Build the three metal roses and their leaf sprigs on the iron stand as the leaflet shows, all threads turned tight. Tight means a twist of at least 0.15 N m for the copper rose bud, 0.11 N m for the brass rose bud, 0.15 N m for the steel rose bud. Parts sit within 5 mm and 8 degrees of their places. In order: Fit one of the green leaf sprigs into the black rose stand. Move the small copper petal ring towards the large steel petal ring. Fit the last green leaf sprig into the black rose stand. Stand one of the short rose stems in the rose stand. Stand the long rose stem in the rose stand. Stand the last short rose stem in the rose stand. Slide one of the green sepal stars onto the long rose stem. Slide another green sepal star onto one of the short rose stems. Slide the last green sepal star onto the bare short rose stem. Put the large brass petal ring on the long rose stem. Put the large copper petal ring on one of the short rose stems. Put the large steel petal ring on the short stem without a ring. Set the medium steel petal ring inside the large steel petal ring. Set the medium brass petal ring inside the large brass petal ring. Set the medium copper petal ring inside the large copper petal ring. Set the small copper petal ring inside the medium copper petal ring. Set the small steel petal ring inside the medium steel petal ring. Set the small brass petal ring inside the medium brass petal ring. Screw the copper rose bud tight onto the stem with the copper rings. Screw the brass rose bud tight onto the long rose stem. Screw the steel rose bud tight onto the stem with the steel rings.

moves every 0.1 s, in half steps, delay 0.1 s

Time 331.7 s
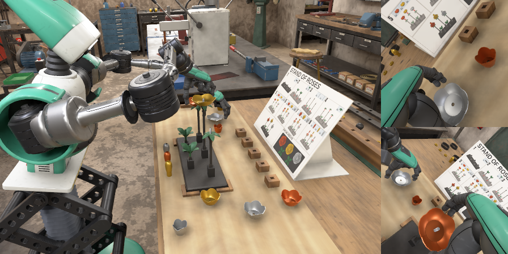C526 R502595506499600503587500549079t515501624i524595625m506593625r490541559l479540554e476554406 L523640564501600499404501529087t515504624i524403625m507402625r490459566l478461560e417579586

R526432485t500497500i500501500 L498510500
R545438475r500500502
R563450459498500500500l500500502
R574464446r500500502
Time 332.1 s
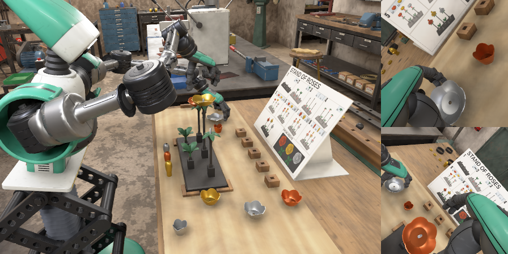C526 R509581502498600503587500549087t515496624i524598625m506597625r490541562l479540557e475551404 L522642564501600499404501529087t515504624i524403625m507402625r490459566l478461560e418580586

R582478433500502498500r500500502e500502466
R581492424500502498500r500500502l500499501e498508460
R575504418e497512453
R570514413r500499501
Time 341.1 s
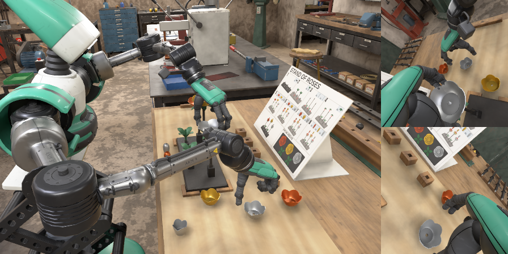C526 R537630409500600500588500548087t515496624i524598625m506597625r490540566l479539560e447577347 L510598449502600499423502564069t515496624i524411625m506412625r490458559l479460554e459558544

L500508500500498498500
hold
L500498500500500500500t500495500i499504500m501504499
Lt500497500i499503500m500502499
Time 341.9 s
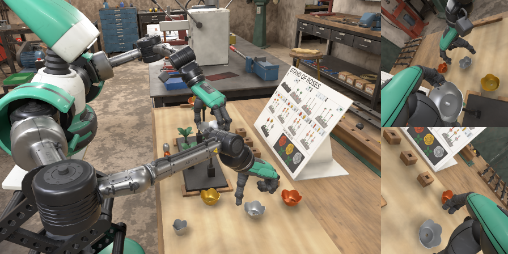C526 R537630409500600500588500548085t515497624i524596625m506597625r490540566l479539560e447577347 L510599449502600499423502564066t515494624i523413625m506413625r490459561l479460555e459558544

R500512500500498500500t500506500i500494500m500490500 Lt500501500i500499500m500499500r500499499
R500516500t500506500i500494500m500495500 Lr500499498
R500518500500498500500t500502500i500498500m500500499 L500496500t500502500i500498500m500498500r500500499
R500524500t500509500i500495500m500496499r500500499l500500499 L498482500t500502500i500497500m500497500
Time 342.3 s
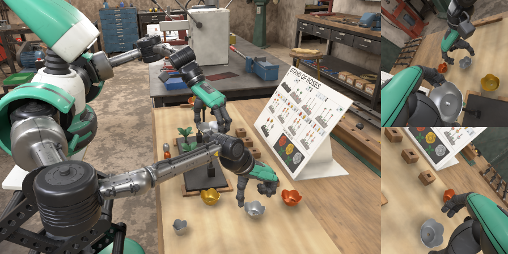C526 R537633409500600500587500549070t515504624i524589625m506589625r490540566l479539560e447578347 L510599449502600499423502564069t515496624i524411625m506411625r490458559l478460554e459558544

R500528500t500503500i500498500m500498500r500500501l500499500 L498462502t500506500i500494500m500494500r500501501l501500501
R500528500t500507500i500495500m500497500r499500500l500500499 L500440504500496500500t500509500i500492500m500490500r500500502l500500502
R500526500t500498500i500500501m500500501r500500501l500500501 L501428510500490500500t500506500m500494500r500500502
R500522500i500501500 L501428524500488500500t500502500r500500502l500500502
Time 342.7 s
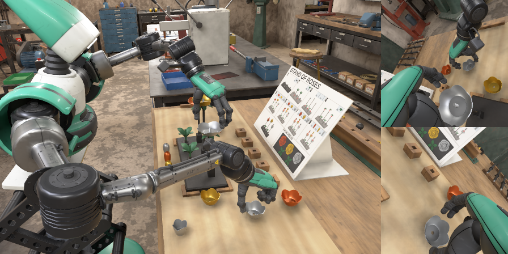C526 R537639409500600500587500549061t515510624i524585625m506586625r490540566l479539559e447580347 L510588450502600499421502561087t515504624i524403625m506402625r490458561l478460555e458554543

R500516500m500501500 L504436541500488500500r500500502
R498508500 L505450563500488502500l500500502e476478536
Rl500500499 L509462581500486502500r499500502
L509476598500486500500l500500502
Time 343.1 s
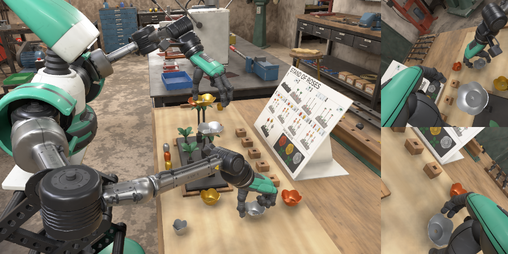C526 R537641408500600500587500549065t515507624i524587625m506587625r490540566l479539560e447581347 L511577462502600499416502554087t515504624i524402625m506402625r490458563l478460557e454550550

R500498502 L510488606502486500500r500500502
L510502610502486502500r500501501
L510510608500486502500r500501501l501501501e457512562
L512516608500488502500r500501501
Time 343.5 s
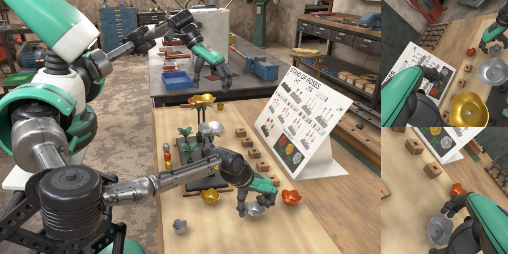C526 R537641409500600500587500549066t515507624i524587625m506587625r490540566l479539559e447581347 L513577484501600499411502545087t515504624i524402625m506402625r490459565l478460559e446553564

L510518606500488500500
L510522606502488500500
L510524606502490500500
L510530606500492502500
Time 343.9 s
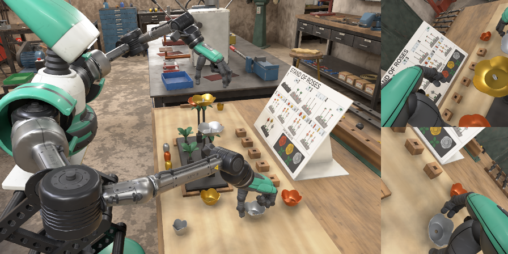C526 R537641409500600500587500549066t515507624i524587625m506587625r490540566l479539559e447581347 L515581506502600499407502537087t515504624i524402625m506402625r490460566l479461560e436558574

L511532604500492502500e456524537
L511534604502492500500e452520535
L511534602502494500500e457520529
L511540602500494500500e459522526
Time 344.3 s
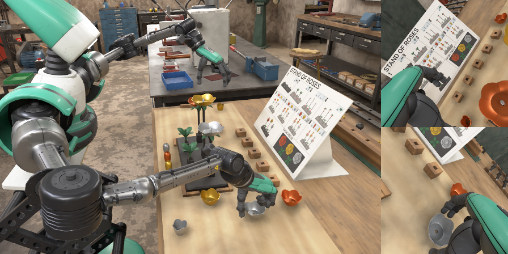C526 R537641409500600500587500549066t515507624i524587625m506587625r490540566l479539559e447581347 L517588527501600500405501533087t515504624i524402625m506402625r490460566l479461560e427563582

L511544600
L510546596500496500500
L508548589
L508546577
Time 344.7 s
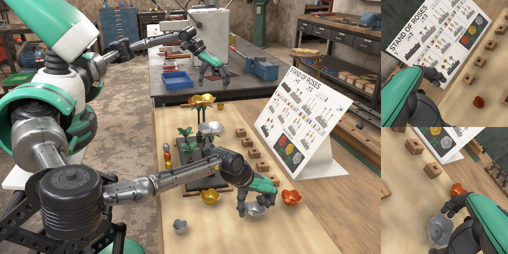C526 R537641409500600500587500549066t515507624i524587625m506587625r490540566l479539559e447580347 L519598547501600499405501530087t515504624i524402625m506402625r490460566l479461560e420568585

L507546563
L505544543
L501538524
L501522510
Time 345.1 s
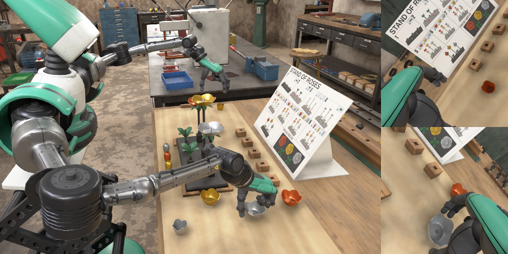C526 R537641409500600500587500549066t515507624i524587625m506587625r490540566l479539559e447580347 L520607557501600499405501530087t515504624i524402625m506402625r490460566l479461560e417571587

L500508504
L500500500500498500500
L498498500
hold
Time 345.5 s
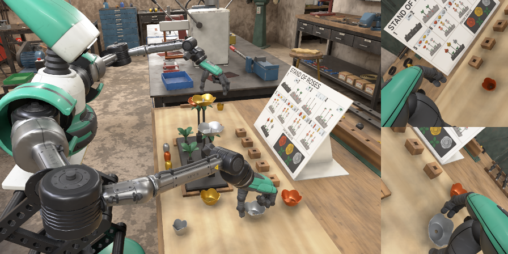C526 R537641409500600500587500549066t515507624i524587625m506587625r490540566l479539559e447580347 L520608558501600499404501529087t515504624i524402625m506402625r490460566l479461560e417572587

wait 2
Rt500505500i500494500m500495500
hold
Rt500505500i500494500m500495500
Rt500504500i500496500m500495500
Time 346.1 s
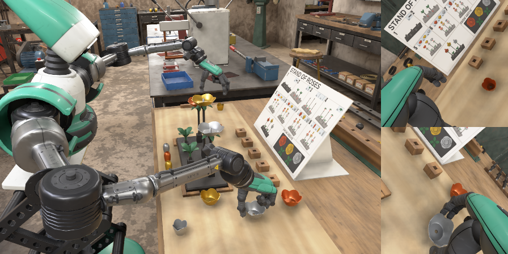C526 R537641409500600500587500549056t515511624i524581625m506582625r490540566l479539559e447580347 L520608558501600499404501529087t515504624i524402625m506402625r490460566l479461560e417572587

Rt499500500i500499500m500499500
Rt500504500i500498500m500499500r500500498l500500499
Rt500505500r500500497l501500497
Rt501506500i499497500m500498500
R500494500i499496500m500497500r500500497l501500497
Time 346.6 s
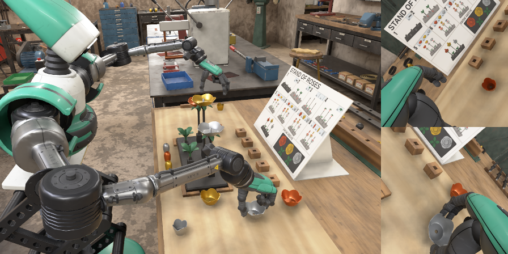C526 R537641409500600500587500549052t515513625i524580625m506580625r490540564l479539557e447580347 L520608558501600499404501529087t515504624i524402625m506402625r490460566l479461560e417572587

R500482500t500505500r500500497
R500470500500498500500i500496500l500501498
R498460500500494500500t500506499r499501498
R498452502500490500500l500501499
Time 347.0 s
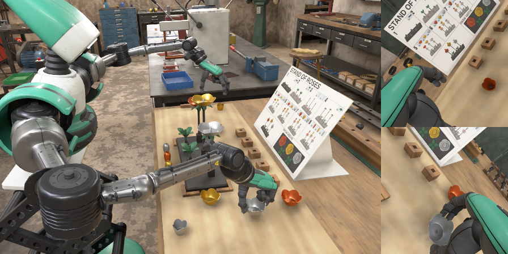C526 R537636409500600500586500551052t515513625i524579626m506580626r490540561l479540554e447579347 L520608558501600499404501529087t515504624i524402625m506402625r490460566l479461560e417572587

R497444506500488500500
R495436508500486500500r500501499
R491430513500486500500
R486422519500484502500e506476503
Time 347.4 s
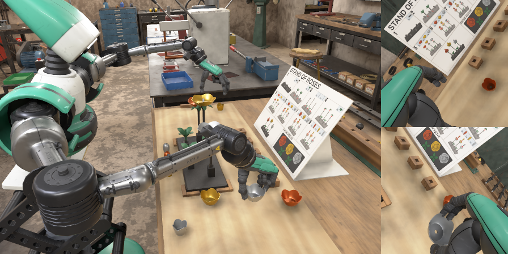C526 R536623410500600500581500559051t515514624i524579626m506580626r490541560l479541554e447577347 L520608558501600499404501529087t515504624i524402625m506402625r490460566l479461560e417572587

R483416526500482502500
R478412536500480500500
R471412545500478500500
R466416551500476500500
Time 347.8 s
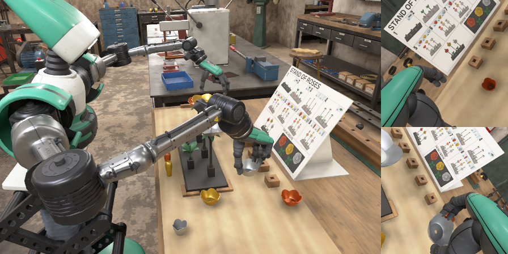C526 R531606417500600499572500569051t515514624i524579626m506580626r490541560l479541554e449572348 L520608558501600499404501529087t515504624i524402625m506402625r490460566l479461560e417572587

R462422556500478500500
R461432558500480502500
R461442560500480502500e520476518
R464454556500482500500
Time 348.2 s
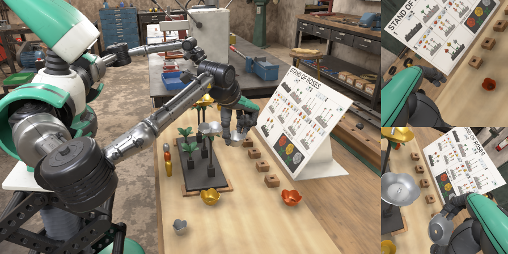C526 R523592429500600499561501579051t515514624i524579626m506580626r490541560l479541554e453568352 L520608558501600499404501529087t515504624i524402625m506402625r490460566l479461560e417572587

R466462555500484500500
R466476549502486502500
R471490543502488500500
R476506536500490500500
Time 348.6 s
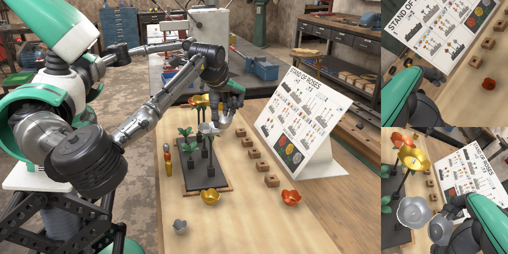C526 R516586439500600499552500585051t515514624i524579626m506580626r490541560l479541554e456566355 L520608558501600499404501529087t515504624i524402625m506402625r490460566l479461560e417572587

R483522524500490500500
R492526513
hold
hold
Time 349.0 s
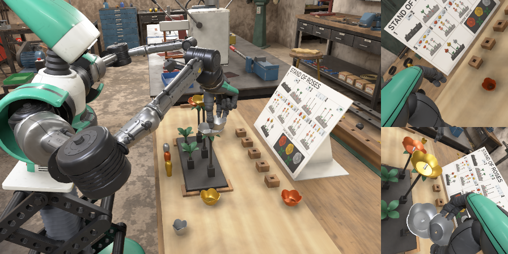C526 R514590442500600499548501588051t515514624i524579626m506580626r490541560l479541554e457567355 L520608558501600499404501529087t515504624i524402625m506402625r490460566l479461560e417572587

R498498500
hold
R495500506500498498500
R490500517500496498500
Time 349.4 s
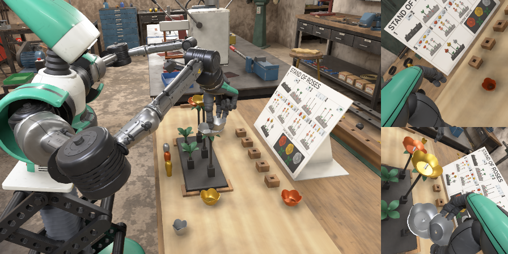C526 R514590443500600500548500588051t515514624i524579626m506580626r490541560l479541554e457567355 L520608558501600499404501529087t515504624i524402625m506402625r490460566l479461560e417572587

R485500529502494496500
R483500530502494496500
R483504524502496496500
R488506517502496498500t501505500m500497499e500498500
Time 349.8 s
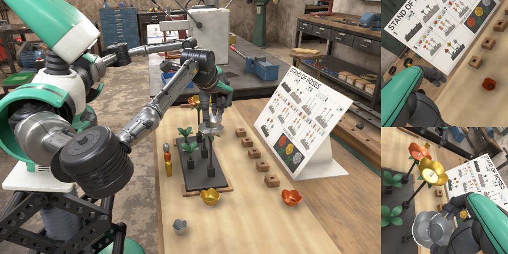C526 R511591448503600501545498589051t515514624i524579626m506580626r490541560l479541554e458568356 L520608558501600499404501529087t515504624i524402625m506402625r490460566l479461560e417572587

R493510509500498498500e498494500
R498512504e498502498
R500514502e498504498
R500518500
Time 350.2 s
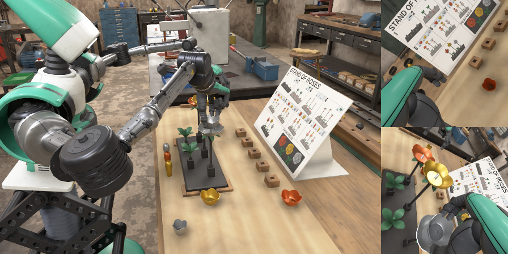C526 R510594449504600501544497590052t516513624i524579626m506579625r490541560l479541554e458568356 L520608558501600499404501529087t515504624i524402625m506402625r490460566l479461560e417572587

R500510500
hold
hold
hold
R500502500
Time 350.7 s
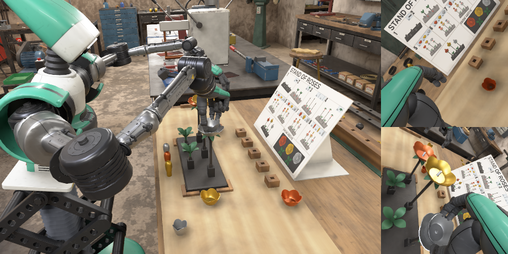C526 R510595449504600501544497590052t516513624i524579626m506579625r490541560l479541554e458568356 L520608558501600499404501529087t515504624i524402625m506402625r490460566l479461560e417572587

R500506500
R500506500
R500504500
hold
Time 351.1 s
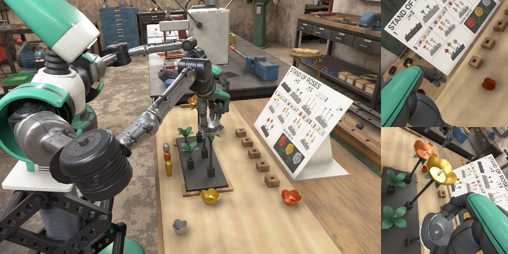C526 R510596449504600501544497590052t516513624i524579626m506579625r490541560l479541554e458568356 L520608558501600499404501529087t515504624i524402625m506402625r490460566l479461560e417572587

hold
R498500500
hold
Rt500504500i500497500m500499500
Rt500501500i500499500
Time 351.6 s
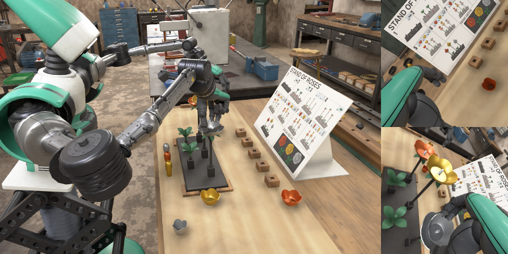C526 R510597449504600501544497590052t516513624i524579626m506579625r490541560l479541554e457569356 L520608558501600499404501529087t515504624i524402625m506402625r490460566l479461560e417572587

Rt500499500i500501500m500501500
Rt500499500i500502500m500501500
Rt500498500i500502500m500502500
Rt500498500i500503500m500503500
Rt500496500i500505500m500505500r500500501l500500501
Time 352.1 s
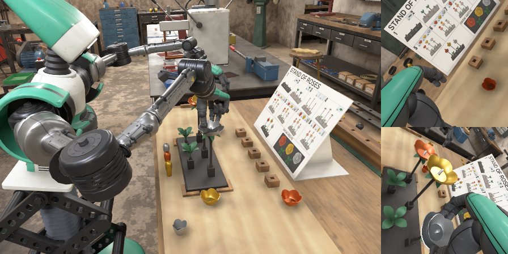C526 R510596449504600501544497590056t515511624i524581626m506581625r490541560l479541554e457569356 L520608558501600499404501529087t515504624i524402625m506402625r490460566l479461560e417572587

Rt500497500r500500502l500499502
Rl500499504
Rr500500502
R500496500r500500502l501499503
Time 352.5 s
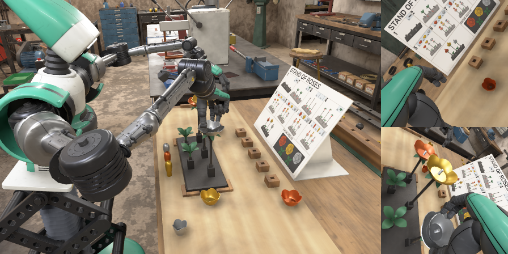C526 R510596449504600501544497590063t515508624i524586626m506585625r490541562l478540557e457569356 L520608558501600499404501529087t515504624i524402625m506402625r490460566l479461560e417572587

R500482500r500500502l500500502
R502468498r500500502l500500501
R511466495500502500500r500500502
R525476489500506500500
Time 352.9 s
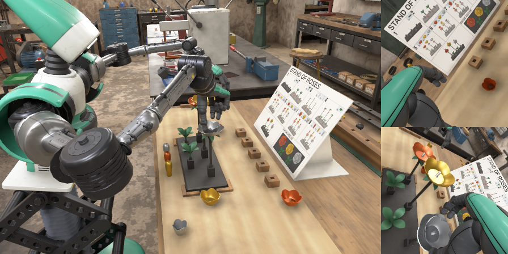C526 R510592449504600501544497590064t515507624i524586626m506586625r490541564l478539559e458567357 L520608558501600499404501529087t515504624i524402625m506402625r490460566l479461560e417572587

R544486481500510502500r500499501
R560496470500512502500r500499501
R569504461500514500500
R567512455500516500500
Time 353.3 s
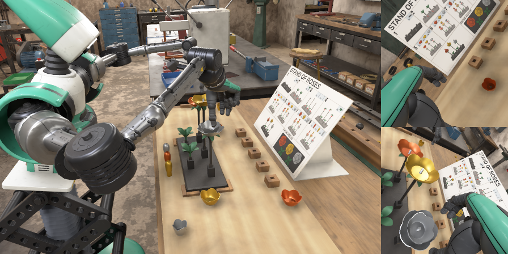C526 R520590445503600501550498587064t515507624i524586626m506586625r490540566l478539559e460567358 L520608558501600499404501529087t515504624i524402625m506402625r490460566l479461560e417572587

R554518452500516500500e496502496
R538524452500512500500e487502487
R513528455500512500500
R492536459500512500500
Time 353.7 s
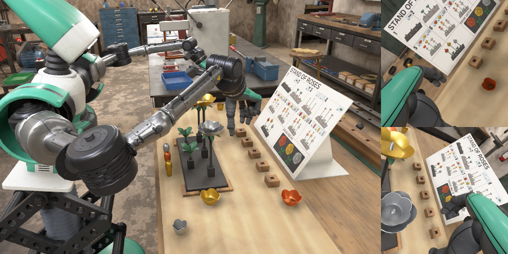C526 R531594435502600501559498581064t515507624i524586626m506586625r490540566l478539559e458568356 L520608558501600499404501529087t515504624i524402625m506402625r490460566l479461560e417572587

R468546460498514500500
R452552462498514502500
R437560471500516502500
R430566476500518502500
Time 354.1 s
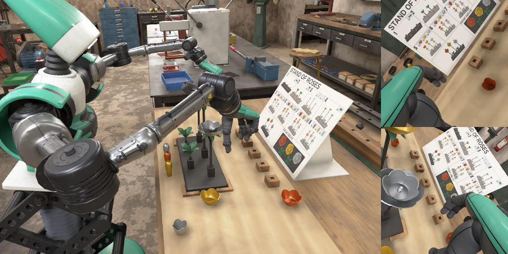C526 R524604427502600500566499575064t515507624i524586626m506586625r490540566l478539559e448572348 L520608558501600499404501529087t515504624i524402625m506402625r490460566l479461560e417572587

R434572483500518502500
R441572487500518502500
R456570493500516502500
R470564497500514502500
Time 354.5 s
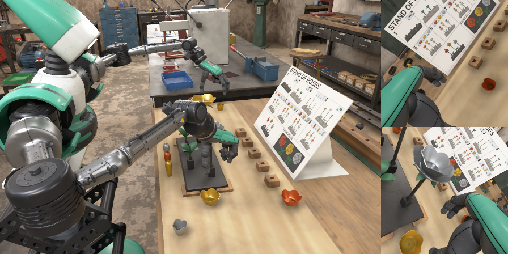C526 R511619424501600500576499565064t515507624i524586626m506586625r490540566l478539559e438575341 L520608558501600499404501529087t515504624i524402625m506402625r490460566l479461560e417572587

R482554498500510502500
R490544499500508502500
R496524500
hold
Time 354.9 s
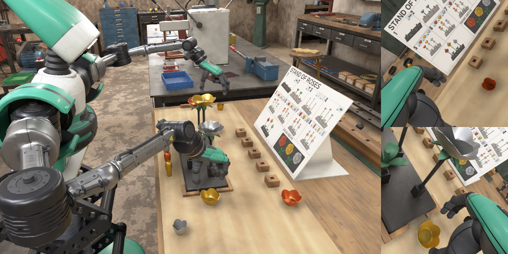C526 R507629423500600500580500560064t515507624i524586626m506586625r490540566l478539559e436577341 L520608558501600499404501529087t515504624i524402625m506402625r490460566l479461560e417572587

hold
R502512498t500499500i500501500m500501500
R504526498500498500500
R502534498
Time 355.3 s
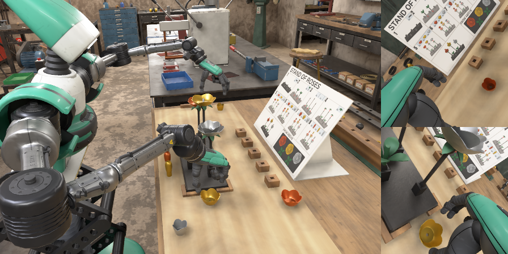C526 R508632423500600500580500560065t515507624i524586626m506586625r490540566l478539559e436578341 L520608558501600499404501529087t515504624i524402625m506402625r490460566l479461560e417572587

R500534498
R500530500
R500526500
R500520500
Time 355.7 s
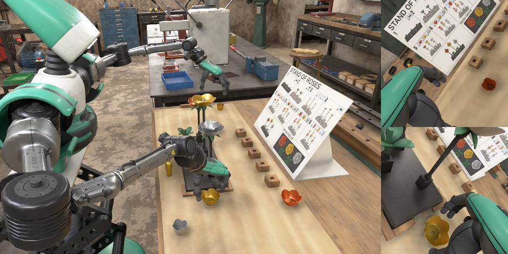C526 R508639423500600500580500561065t515507624i524587626m506586625r490540566l478539559e437579341 L520608558501600499404501529087t515504624i524402625m506402625r490460566l479461560e417572587

R500516500
R500508500
hold
hold
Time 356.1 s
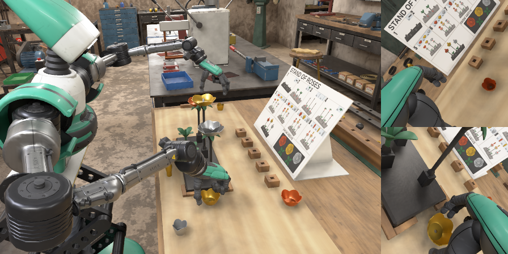C526 R508641423500600500580500561065t515507624i524587626m506586625r490540566l478539559e437580341 L520608558501600499404501529087t515504624i524402625m506402625r490460566l479461560e417572587

Rt500503500i500498500m500497500
Rt500505500i500496500m500495500
Rt500505500m500495500
Rt500505500i500496500m500495500
Rt500504500i500495500
Ri499499500m500499500
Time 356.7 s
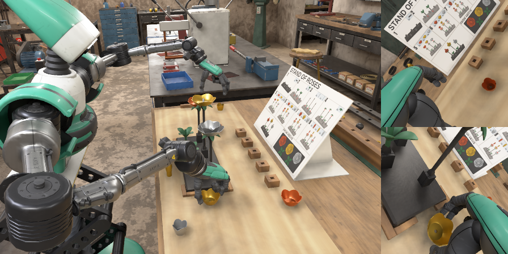C526 R508641423500600500580500561053t515513624i524582626m506580625r490540566l478539559e437580341 L520608558501600499404501529087t515504624i524402625m506402625r490460566l479461560e417572587

Rt500505500i499498500m500498500r500500497l501500498
hold
Rt500505499i500497499m500496499r500500497l501500497
Rt500505499i500496499r500500497
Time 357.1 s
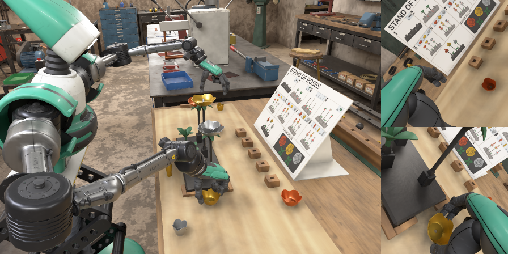C526 R508641423500600500580500561051t515514625i523581626m506579626r490540563l479539557e437580341 L520608558501600499404501529087t515504624i524402625m506402625r490460566l479461560e417572587

Rl500500498
R498488500t500506500r500501498l500501498
R500476500i500498500r500501498
R508466503500496500500
